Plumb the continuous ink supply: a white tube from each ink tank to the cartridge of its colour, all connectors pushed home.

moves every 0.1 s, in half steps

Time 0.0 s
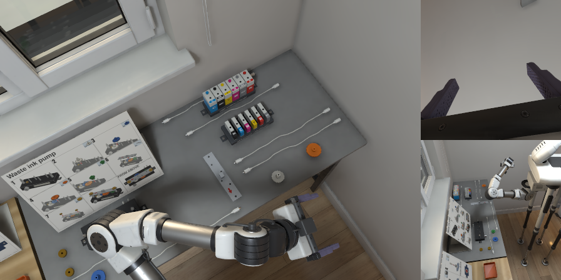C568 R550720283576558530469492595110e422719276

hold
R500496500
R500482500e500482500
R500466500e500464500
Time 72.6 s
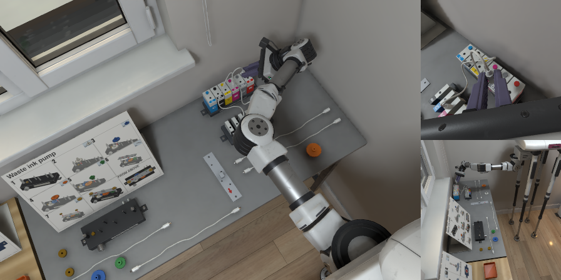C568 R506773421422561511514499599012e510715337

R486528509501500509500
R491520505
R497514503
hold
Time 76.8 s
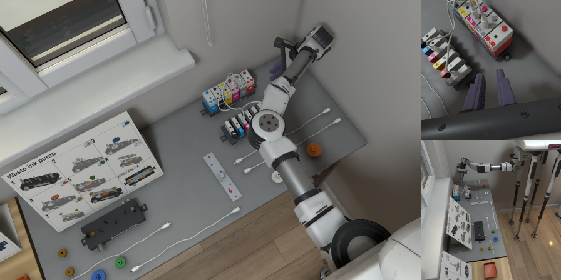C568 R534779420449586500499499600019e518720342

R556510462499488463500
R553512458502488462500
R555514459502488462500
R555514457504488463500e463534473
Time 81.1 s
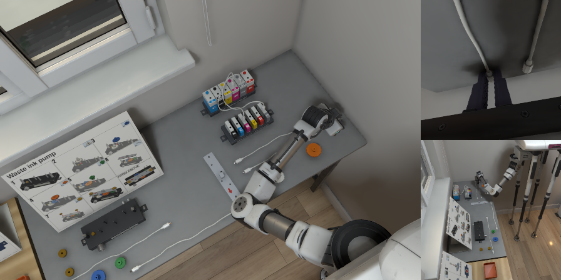C568 R593810390554578532450500586011e507780302

R491474501494512510500
R482464497492516516500
R472454495492522520500e479436548
R465450491490526524500e478428550
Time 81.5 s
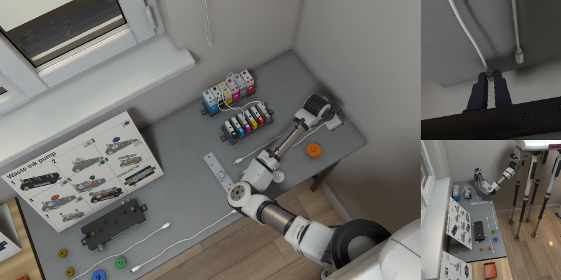C568 R590803390548585521461499592011e504771310

R458450488490526526500e481428544
R454454486492526527500e484432537
R453454488494526526500e486434531
R453456488496526526500
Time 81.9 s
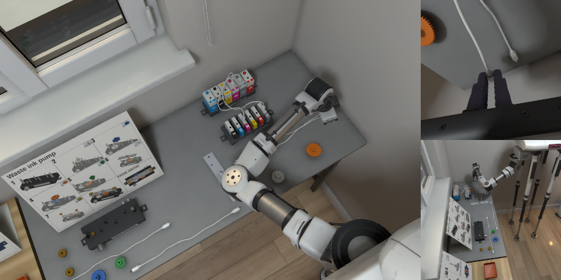C568 R580793387534594508480499598011e500756318

R453456488495526528500
R453460488497526529500
R451466489498526527500
R446474490500526528500
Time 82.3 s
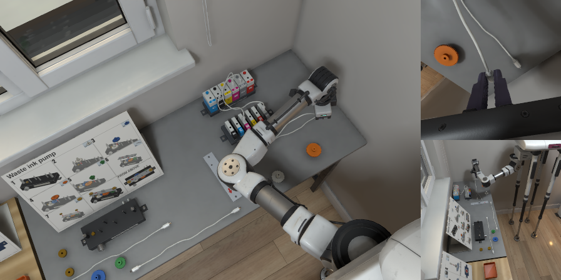C568 R570784384515599502500498600011e498744322

R443482491502526529500e483452500
R443486491502526527500e479450494
R442488490504526527500e474430490
R442488490506526528500e474430485
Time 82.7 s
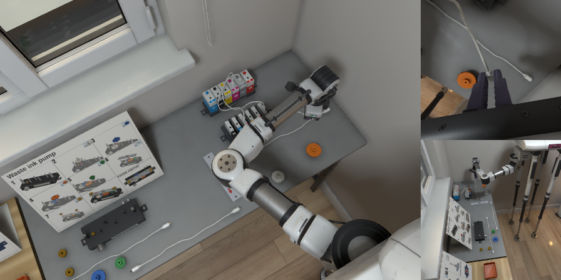C568 R558781382495600503519498598011e494733321

R442488490507526526500e479446483
R442488490507526526500e480464479
R442490490509526525500e475468471
R442490488511526526500e476466469
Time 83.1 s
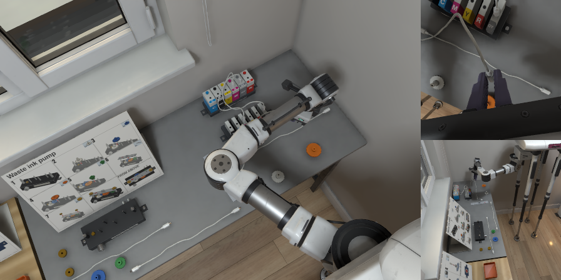C568 R546779380477597512538498592011e489723316

R442490488512526524500e472470463
R442488488512526524500e470472456
R442490488515526523500e473470453
R443494491515526523500
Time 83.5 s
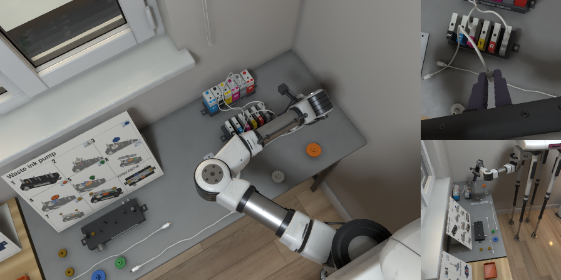C568 R534777377464589527556498583011e483717307

R446496500517526522500
R449498510517526522500
R451506520518526520500e478504453
R454510529521526519500
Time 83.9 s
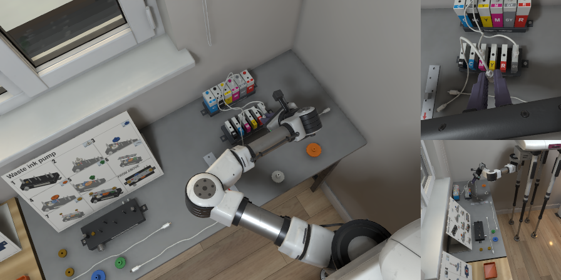C568 R522777379457578545571498570011e478714297

R458516535521526517500
R463518539521526517500
R470524538520522514500
R478528534517518511500e493518484
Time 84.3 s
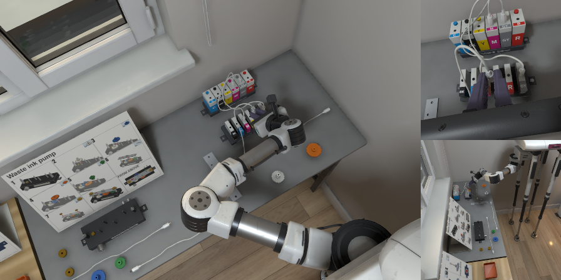C568 R514781387458565564583498556011e476718290

R486528525510512506500
R491526518505506504500
R496520509504504501500
R498512506
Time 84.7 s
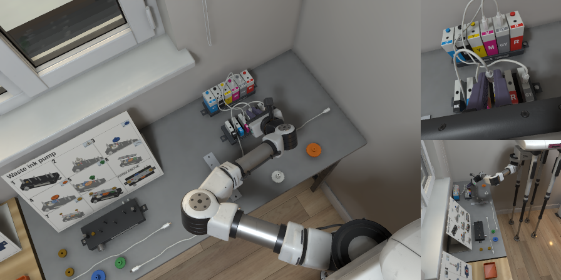C568 R512786391460560570586498551011e475721289

R497506501500500500500
hold
hold
hold
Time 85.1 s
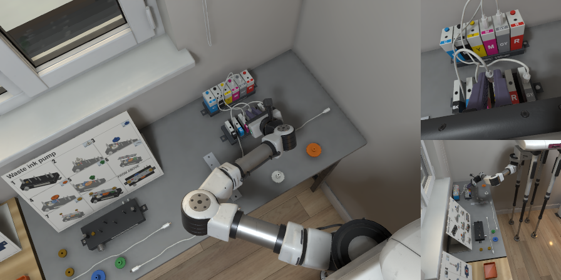C568 R512787391460560570586498551011e475722289

R503514499
R506528500498502499500
R504528501
R502520501e502510505
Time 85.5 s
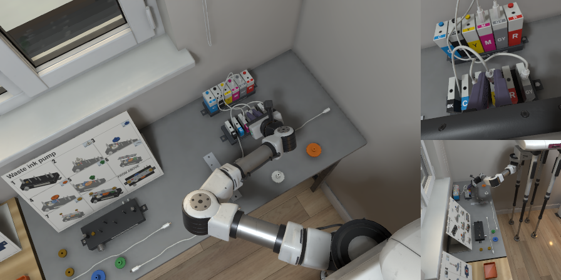C568 R513790391461560570587498550011e476725290

R500516500e502506505
R500516500e501508503
R500516500499500497500e503508503
R501520498
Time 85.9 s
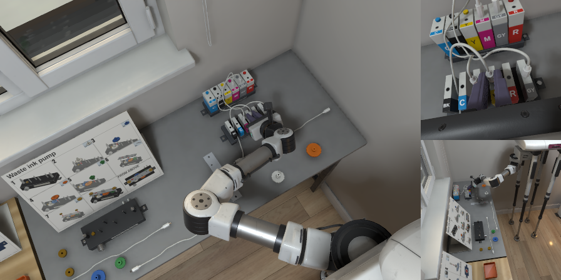C568 R513793391461560570587498550011e476726290

R501522498496500499500
R501524496
R501524496
R501514498
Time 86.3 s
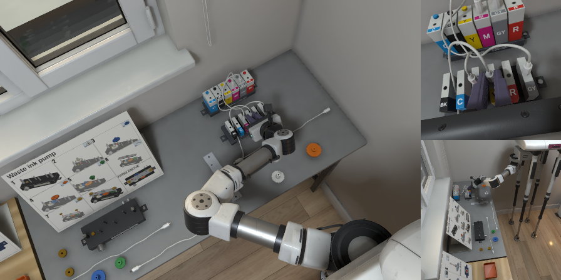C568 R513795391461559570587498550011e476728290

R501508498
R500502500499500497500
hold
R500500500
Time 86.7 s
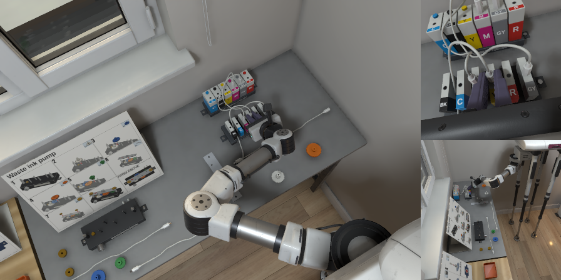C568 R513795391461560570587498550011e476728290

hold
hold
R500500500500500500510
R500500500500500500508
hold
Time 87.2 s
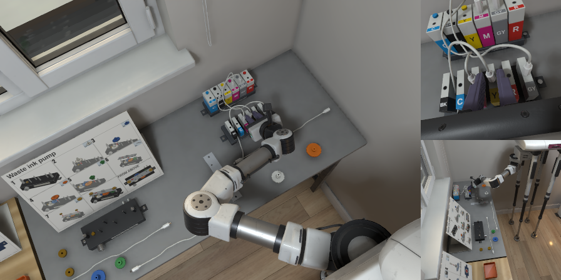C568 R513795391461560570587498550021e476728290

hold
R503498497
R505494493
R508488486e500486500
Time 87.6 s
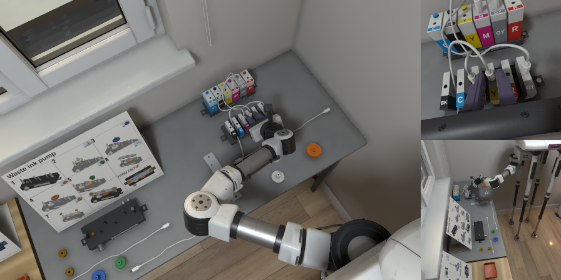C568 R513795390461560570587498550019e476728290

R511480477498500499500e498480495
R515474467494502498500e493472484
R516472459489506496500
R516470455482510491500
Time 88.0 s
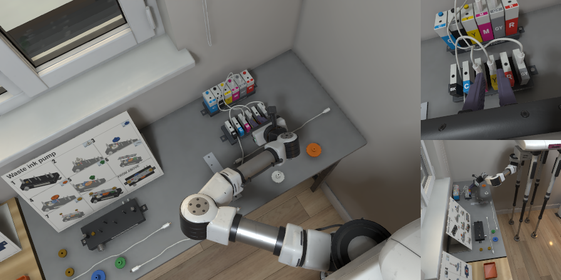C568 R517789383465565567588498547019e475722286

R515474452475514488500
R515476450471516486500e497424464
R514476448469518486500
R512476447466518487500
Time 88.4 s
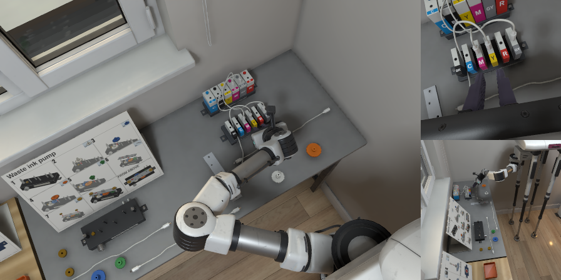C568 R519784373478579557592498538019e474707278

R512478447466518489500
R513476449466518489500
R513476449466516489500e506464474
R513476449465516491500e502486479
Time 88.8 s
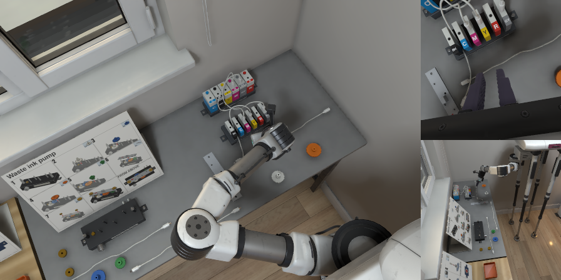C568 R523779360492593536597499525019e476694272

R512478447464518492500
R510478448464518492500e501494492
R505482448464518494500e493518495
R494490450464518494500e494518500
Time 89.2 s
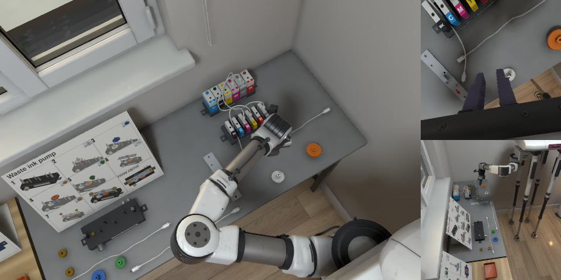C568 R525774349500599512599499512019e476694270

R485500451465518497500
R476508456464518499500
R472516463463518501500
R468526479463516501500
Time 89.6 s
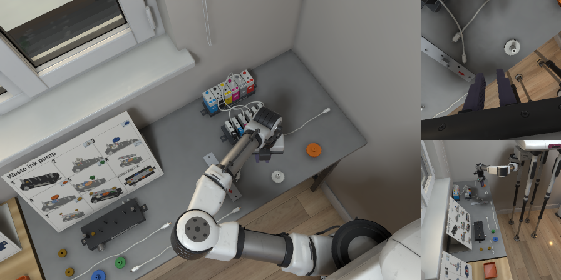C568 R519777341501599486600499499019e475695272

R470534495465516501500
R471538508464518503500
R470542516465518506500
R470544521465518506500e521524588
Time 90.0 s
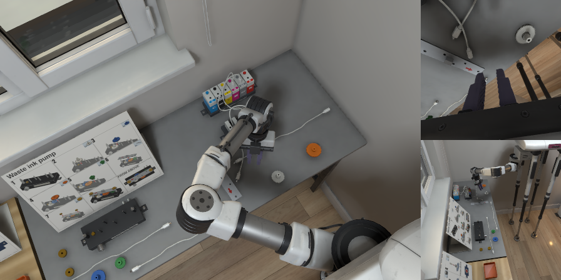C568 R513785343496592461599499486019e477700287

R470546521465518508500e531516592
R470544521467518508500e534520589
R471542519470516510500
R475540514475514509500
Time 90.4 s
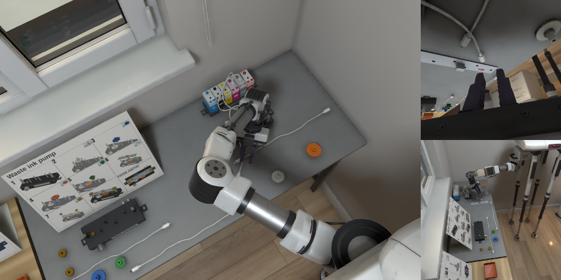C568 R507795347485580442597499474019e483705305

R480536507480512507500
R485526500487508506500
R491516496
R497508497
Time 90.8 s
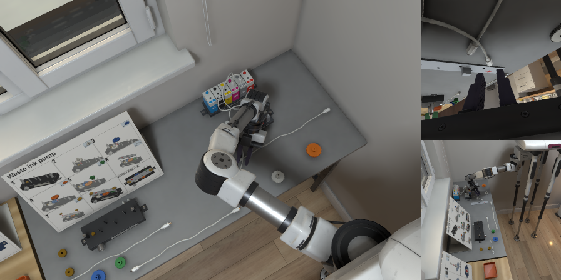C568 R504800347480574436595500470019e486711312

R499504497500500500500
hold
hold
hold
R499504497
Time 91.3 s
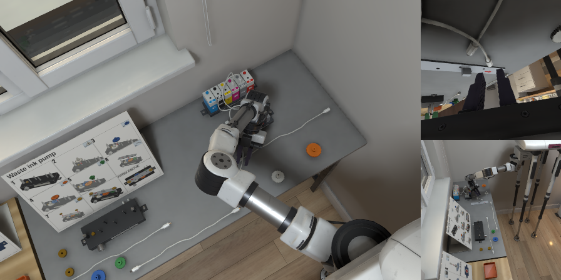C568 R504800346480574436595500470019e486711311

R497510492
R493520484
R491526479500498500500
R489532474e493512491
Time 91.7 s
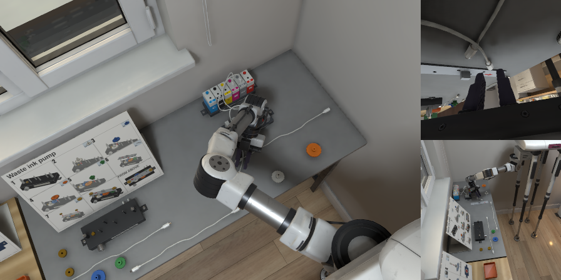C568 R503804344480574436596500470019e485713310

R489536472
R491530475
R493522480
R496514488500500500500
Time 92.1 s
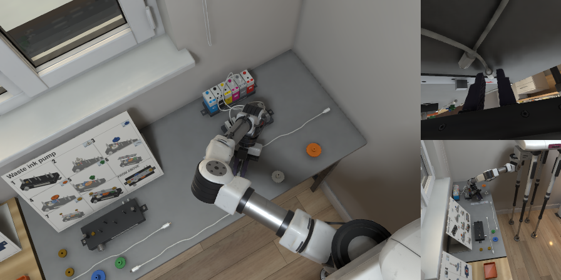C568 R501810338480574436596500471019e483716307

R497510492
hold
hold
R499504497500500500481
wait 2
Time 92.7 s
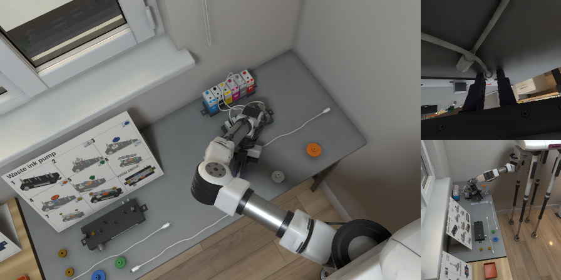C568 R501811338481574436596499471019e483716307

hold
hold
hold
hold
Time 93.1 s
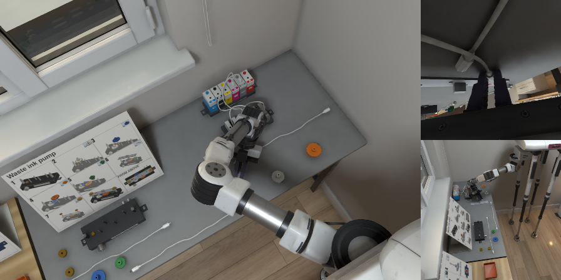C568 R501811337481574436596499471011e483716307

hold
R498496499503500499500
R496484500508500497500
R492460503517502494500
R487440510526502493500e479442444
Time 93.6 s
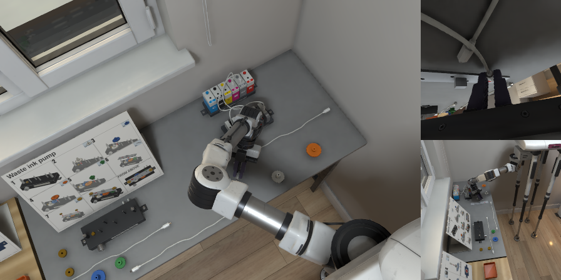C568 R500807338482578441595499470011e481713302

R477420515532500491500e479428427
R469408520535500488500e481428413
R465402525536502486500e483438405
R463404528537502487500e490448410
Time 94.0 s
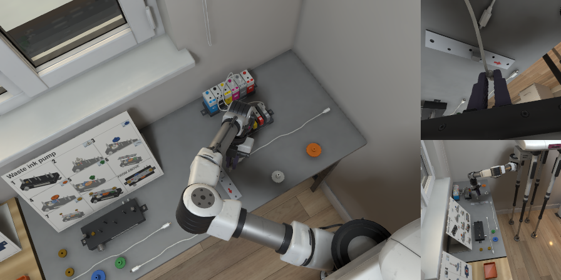C568 R494788342488592462595500469011e477698285

R466412538537502487500e494464422
R469422550536502486500e496480440
R477438568536502486500e496498466
R482450583537502487500e495512485
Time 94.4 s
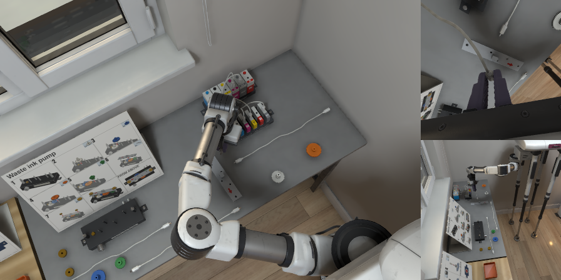C568 R488773350496599485595499468011e476693272

R486458591537502487500e493522495
R489462594537502487500e492528503
R495470595537502487500e492534510
R501482595537502487500e492542514
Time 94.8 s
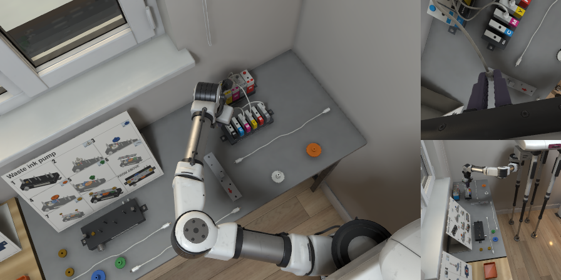C568 R485763372507599516594499466011e475699273

R512500595538502485500e492550514
R519514593540502486500
R524520593539500487500
R524526591537500487500
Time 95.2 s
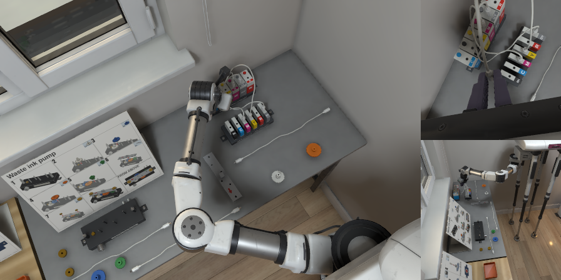C568 R488764392517589542594499465011e473710277

R521530588536502484500e499574523
R515534581536502486500e504574523
R510536566532502489500e506574517
R507538552525502491500e508568512
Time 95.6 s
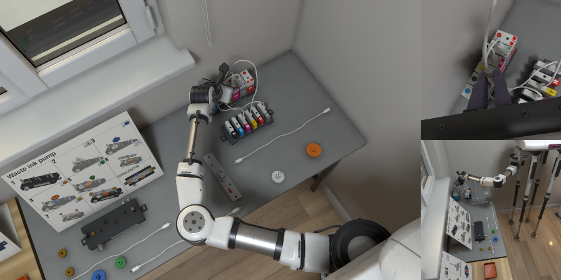C568 R490770409525574562593499463011e474726282

R503538536516500493500
R502534522508500497500
R502524512
R500516504
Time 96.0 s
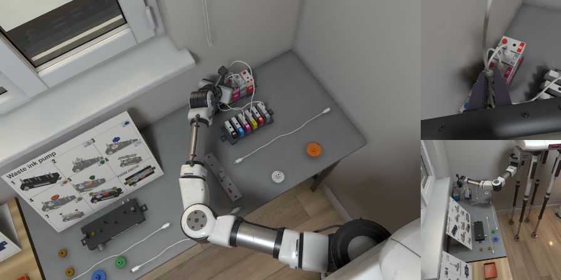C568 R491776414528568568593499463011e475734284

hold
hold
hold
R501510492
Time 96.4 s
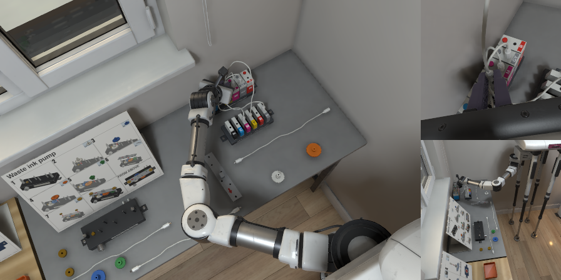C568 R491777415528568568593499463011e475735284

R502520484
R500522483
R498518488
R493512497
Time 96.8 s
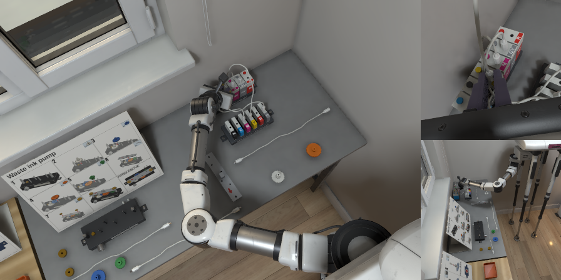C568 R491781412528568568593499463011e475737281

R486508503
R482502508
R479500509
R482500508e501494509
